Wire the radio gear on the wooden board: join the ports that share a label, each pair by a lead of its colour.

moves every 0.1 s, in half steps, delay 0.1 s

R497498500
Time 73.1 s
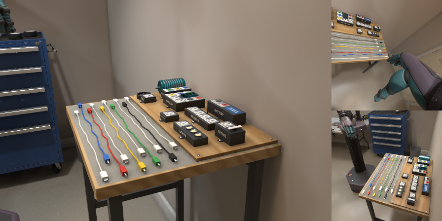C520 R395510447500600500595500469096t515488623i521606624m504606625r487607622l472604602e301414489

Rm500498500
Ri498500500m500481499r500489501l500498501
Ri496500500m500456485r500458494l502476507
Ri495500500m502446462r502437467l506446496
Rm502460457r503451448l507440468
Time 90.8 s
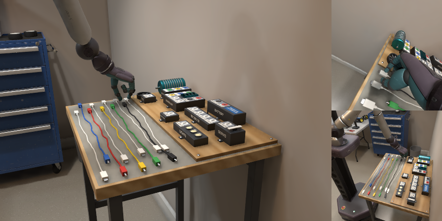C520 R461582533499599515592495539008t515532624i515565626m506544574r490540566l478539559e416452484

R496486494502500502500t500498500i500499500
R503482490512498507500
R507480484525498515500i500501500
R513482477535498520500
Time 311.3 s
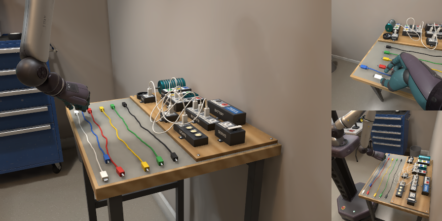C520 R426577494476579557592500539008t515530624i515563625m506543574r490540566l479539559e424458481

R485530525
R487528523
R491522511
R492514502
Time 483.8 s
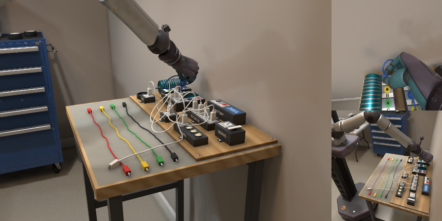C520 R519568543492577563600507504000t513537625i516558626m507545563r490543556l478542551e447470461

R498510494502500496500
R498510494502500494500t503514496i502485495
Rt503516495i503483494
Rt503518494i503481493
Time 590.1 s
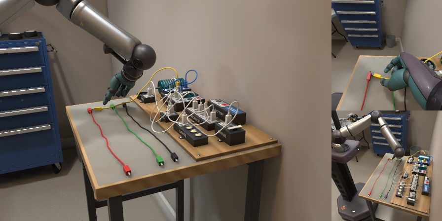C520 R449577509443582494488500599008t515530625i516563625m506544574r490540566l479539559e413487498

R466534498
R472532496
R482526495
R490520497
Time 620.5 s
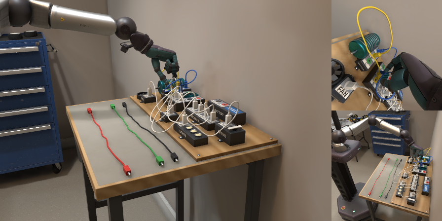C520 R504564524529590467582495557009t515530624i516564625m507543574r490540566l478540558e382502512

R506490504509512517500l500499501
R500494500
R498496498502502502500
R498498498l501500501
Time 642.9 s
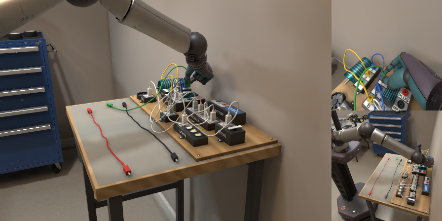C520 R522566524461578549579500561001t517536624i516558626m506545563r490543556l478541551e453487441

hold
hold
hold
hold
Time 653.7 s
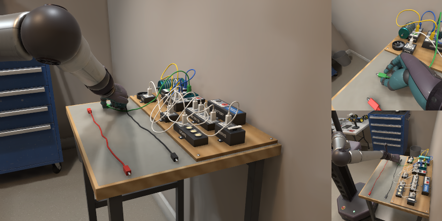C520 R449583516458576550577500564005t516533624i515561626m507543574r490540566l479539559e452509390

Rt499505500i501492499
Rt499501500i501491499
Rt500508497i502488496m500500499r500500499l500500499
Rt501516494i503480492m500500497r500500497l500500498
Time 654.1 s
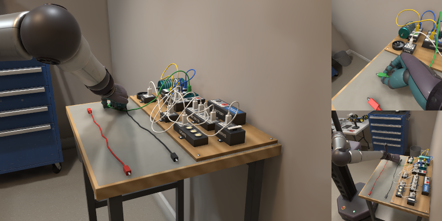C520 R449583516458575550577500564001t515535625i516557627m507544574r490540566l479539559e451509390

Rt502523490i505475488l501500497
Rm500500497r500500497
Rt502522491m500500497r500500497l501501497
R498502500m500500497r500500497
Rm500500497r500500497l500500498
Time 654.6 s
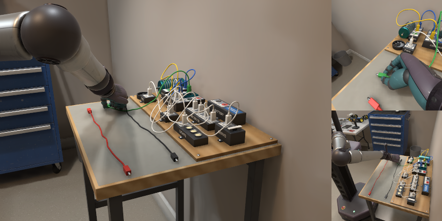C520 R449584515458575550577500564000t516535624i516556626m507544569r491540561l479539555e452509390

Rm500500497r500500497l500500498
hold
R498494500m500500497r499501498l500501498
R500478500498500498500
R504454502494498492500
R510428507483498485500t502516495i503484494m500501498r500501499l500501499
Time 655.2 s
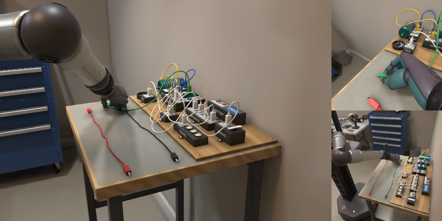C520 R449583516458576550577501564000t515535624i516556626m507544565r490540557l479540552e452508391

R517416513473496478500t501510497i502489496e477316584
R523414519466496472500t501511497r500501499e455290615
R529420522464496468500r500502499l500501499e430292635
R536426526462496466500e414318637
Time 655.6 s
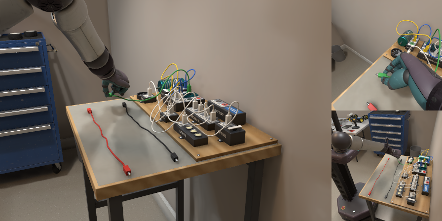C520 R452572517465585539576501565001t515535624i516556626m507545563r490541557l478541551e449483401

R540432528464496464500e419364619
R544438529464496464500e439414592
R544446529464494466500e462452570
R544454529462494466500e478476563
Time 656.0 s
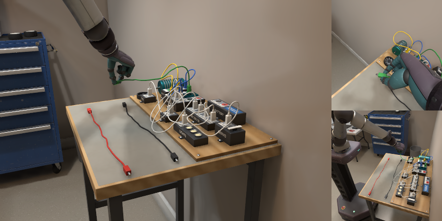C520 R459561520482596520574500567001t515534625i516556626m507545563r490543556l478542550e437458421

R544460529462494466500
R544466531464496464500
R546470533464496464500
R548476535466496464500
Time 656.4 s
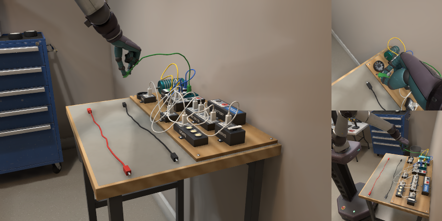C520 R468554525503600496572501570001t515534625i516556626m507545563r490543556l478542550e433454434

R548482537464496464500t502512496i501489496
R550488539466496464500t502515495i502487495
R553496541466496462500t503517494i503485494
R555504541466494462500t503518493i503482493
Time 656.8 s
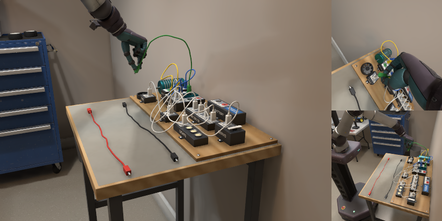C520 R476552530520596479570501571001t515535624i516557626m507545563r490543556l478542550e433456444

R556516539466494462500t503520492i504480492
R558532533466494462500t503522491i504478491
R558548525466496464500t501522491i500475488
R553562515468496464500t504520492i495478489
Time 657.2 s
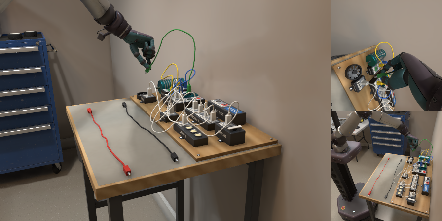C520 R487554537542582460568501573000t512538623i522556626m507545563r490543556l478542550e434466462

R544566505476496471500i501475488
R534560498485496481500
R524542495493498490500t506518494i502479491
R512524495t506511497i501486495
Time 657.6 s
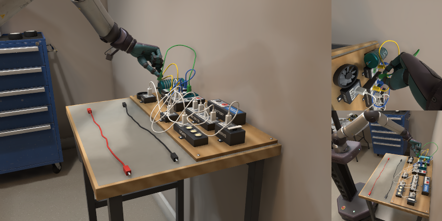C520 R495563538553569451567501574000t511537623i518556626m507545563r490543556l478542550e434473470

Rt505509498i499488496
R500502498
Ri500487495
Rt504512497
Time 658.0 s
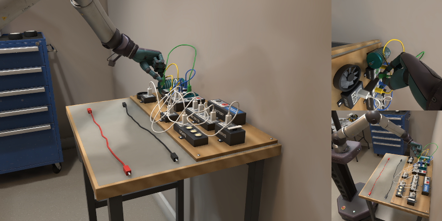C520 R496566537554568451567501574001t512535624i516556626m507545563r490543556l478542550e435476471

hold
hold
hold
R500496496
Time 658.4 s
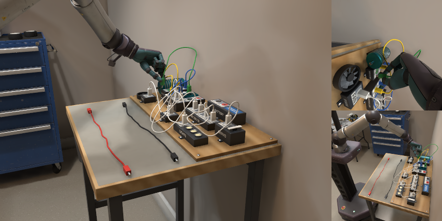C520 R496566537554568451567501574001t512534625i516556626m507545563r490543556l478542550e435476471

hold
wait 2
R510502499508500494500
R522506499513500487500
R532510500519500483500
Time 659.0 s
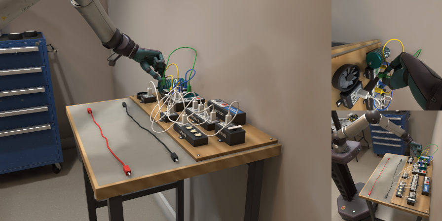C520 R497566537555568451567499574001t512534625i516556626m507545563r490543556l478542550e435476471

R534510500521500483500
R526506498515500487500
hold
hold
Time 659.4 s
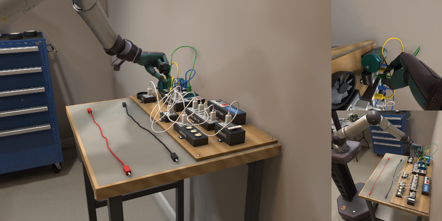C520 R503568538561567458566485573001t512534625i516556626m507545563r490543556l478542550e436478471

hold
hold
hold
R500502498500500502500
R500506500
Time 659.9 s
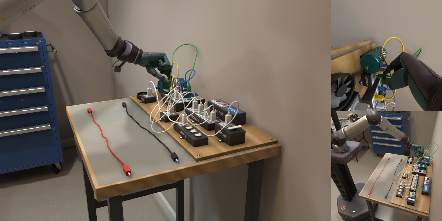C520 R503568538562567459566484573001t512534625i516556626m507545563r490543556l478542550e436478472

R498510498502500502500
R498510498504500500500
R496508496506500498500
R496510494506500496500t504515496i502485495
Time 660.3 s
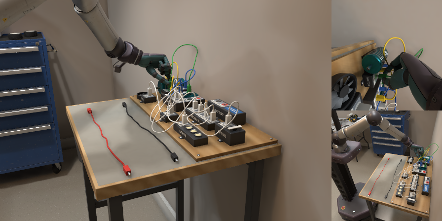C520 R503569538561568459566484573001t512534625i516556626m507545563r490543556l478542550e437479472

Rt505517495i503483494
Rt505519493i503480492
Rt506521492i504477490
R498504496t506523491i505474489
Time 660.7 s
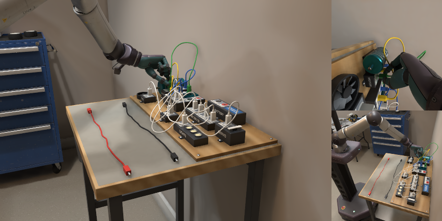C520 R503570538563567461566481573000t511536624i516557626m507545563r490543556l478542550e437479472

Ri505473488
Rt506523491
hold
hold
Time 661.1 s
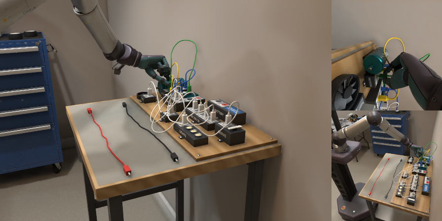C520 R503570538563567461566481573000t510537624i516557626m507545563r490543556l478542550e437479472

hold
hold
R496506492502498498500
R493510490502498496500
R495512490502504496500
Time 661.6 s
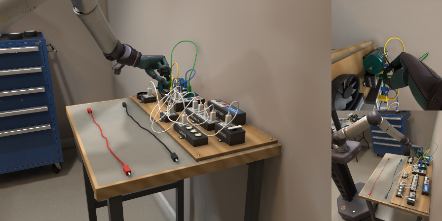C520 R502570538563567461565481573000t510537624i516557626m507545563r490543556l478542550e437479472

R497516490502510498500
R497518490500500500500
R497520488500488500500
R497520488498490502500
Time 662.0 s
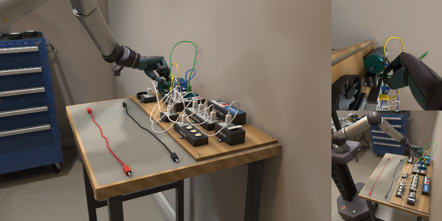C520 R502571538564566461566478572000t510537624i516557627m507545563r490543556l478542550e436480473

R497520490498500502500
hold
R500512494500506502500
hold
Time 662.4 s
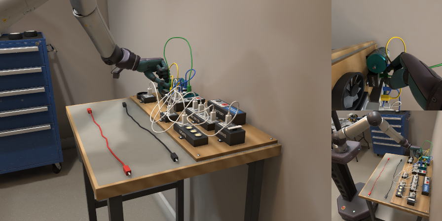C520 R502572538565566463564478574000t509538623i516557627m507545563r490543556l478542550e436480473

hold
hold
hold
hold
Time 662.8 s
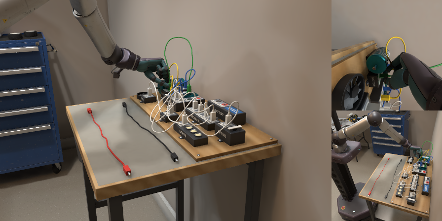C520 R502572538565566462565478573000t509538623i516557627m507545563r490543556l478542550e436480473

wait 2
R499514488
R501516486
R497516490
R496514492496500502500
R498508496492500506500
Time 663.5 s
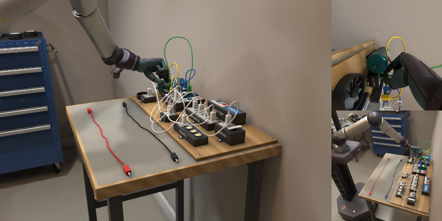C520 R502572538565566462565477573000t509538623i516557627m507545563r490543556l478542550e436480473

R502500500489500511500
R502498500489500511500t508515495i504480492m500500502r500499502l501499502
Rt507503499i501495497m500500505r500498506l500499504
Rt505494501i498506499m500497509l501498507
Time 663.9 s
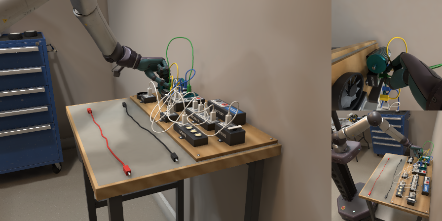C520 R502572538563566459565484574000t511536624i519556627m507545564r490542557l478541552e436480473

Rt504493501i497508499m499498508r500499507l500498504
Rt504494500i498507499m499500506l500499502
Rt501497500i499503500m500500502r500499503l500500502
Rm500501501r500500502
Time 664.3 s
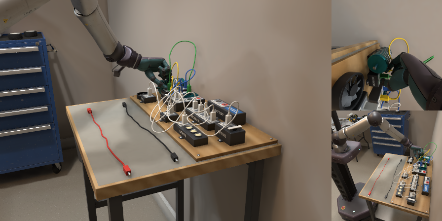C520 R502572538562567458565485574009t516529624i515564625m506543573r490540565l478540557e436480473

R498496498t499501500
R492482504l500500501
R485464515e494486498
R471434524e486470495
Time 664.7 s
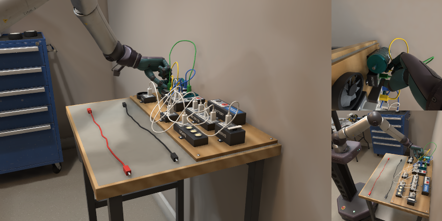C520 R502571538562567458565486574009t515530624i515564625m506544574r490540566l478540559e436480473

R459412523500502500500t500501500i500498500l501499501
R448404495500506502500i500499500
R439410460498510502500
R437434422498512502500
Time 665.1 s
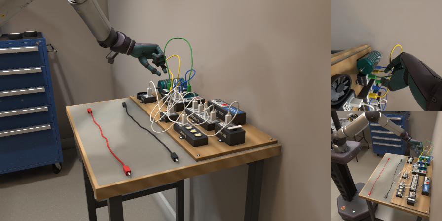C520 R495558541561567458567486573008t515531624i515563626m506544574r490540566l479539560e433473472

R438458396498514502500
R441480379498516504500
R444492373496516504500
R456500366496518504500
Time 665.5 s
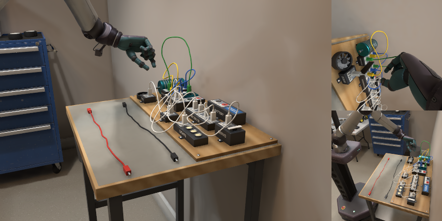C520 R484551522556567452573488568008t515531624i515563626m506544574r490540566l479539560e427458461

R470506364496518504500
R485510359496518504500e490466442
R499514358496520504500
R512518361496520504500
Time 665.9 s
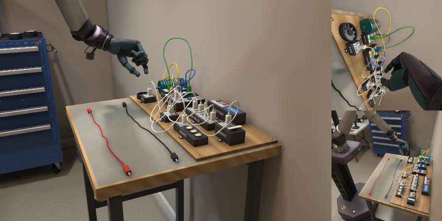C520 R480553500550567446579490561008t515531624i515563626m506544574r490540566l479539560e424451452

R520520363496520504500
R530520364498518506500
R536520366498518506500
R542520367498518504500
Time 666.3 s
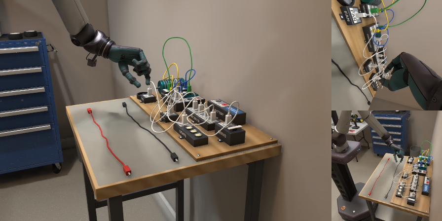C520 R483556481543568440585493553008t515531624i515563626m506544574r490540566l479539560e424449446

R546524369498520504500e515502451
R548526371498518504500e521506451
R550528371498518504500e523510450
R548530371498516504500e523512454
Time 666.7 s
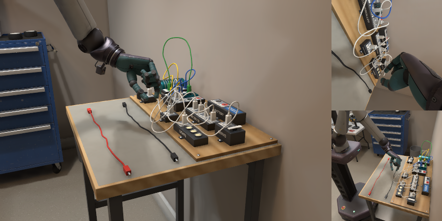C520 R492560457534568435590496543008t515531624i515563626m506544574r490540566l479539560e427449436

R548536373498516504500e527518456
R549542377498514504500e533524456
R547548381498512502500e537532458
R538552397498510502500e540536461
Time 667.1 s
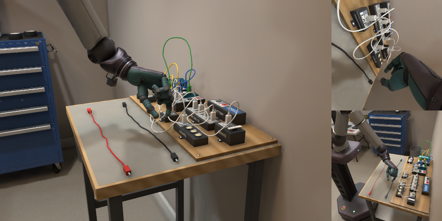C520 R498566439527568432593499536008t515531624i515563626m506544574r490540566l479539560e430451431

R529552416500508502500
R521548443
R514542461
R507528480
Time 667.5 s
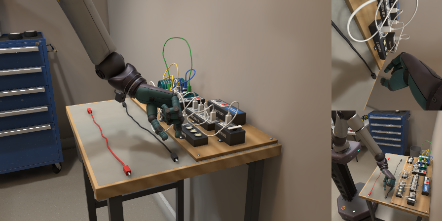C520 R503574426523568431595500532008t515531624i515563626m506544574r490540566l479539560e436457425

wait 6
R498500500
hold
hold
R500512494
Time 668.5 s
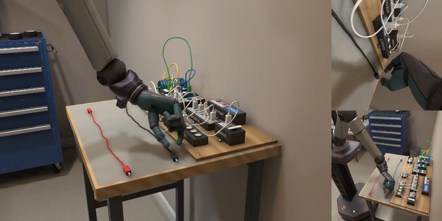C520 R504577424523568431595500532008t515531624i515563626m506544574r490540566l479539560e438459424

R499524488498502500500
R499534488
R500532492
R498526498
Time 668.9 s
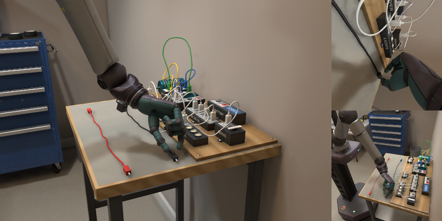C520 R504581423523568430595500531008t515531624i515563626m506544574r490540566l479539560e441463424

R498520500
R498512500
hold
hold
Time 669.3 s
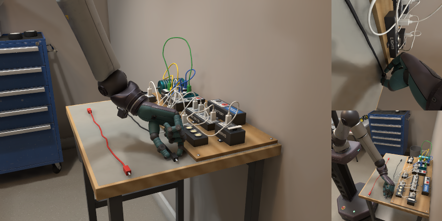C520 R504584423523568430595500531008t515531624i515563625m506544574r490540566l479539560e443465425

Rt501505500i501495500
hold
R498502498502500500500i501494500
Rt500505500i501493500
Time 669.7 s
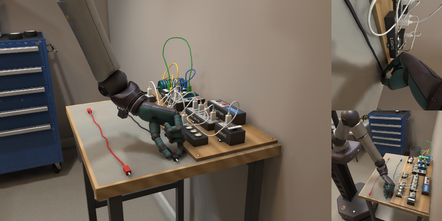C520 R504584423523568430595500531004t515534625i515561626m506544574r490540566l479539560e443465425

Rt500505500i501492500
Rt500501500
Rt501509496i502487495m500500499r500500499l500500499
Rt502518493i504480491m500500497r500500497l500500497
